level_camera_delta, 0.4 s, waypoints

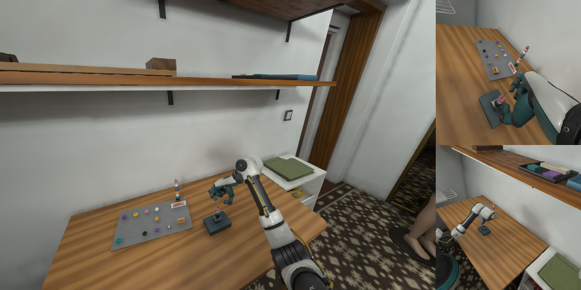R 23 497 508, -11 97 -23, -90 0 43, 17, tips 17 24 106, 17 70 108, 7 43 74, -10 40 66, -21 39 60. Base. Camera 628, 1 40 92, 100 -3 0

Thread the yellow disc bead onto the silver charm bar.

R507424504500500500501t500500500i500500500m500500499r500500500l500500500 B500500500
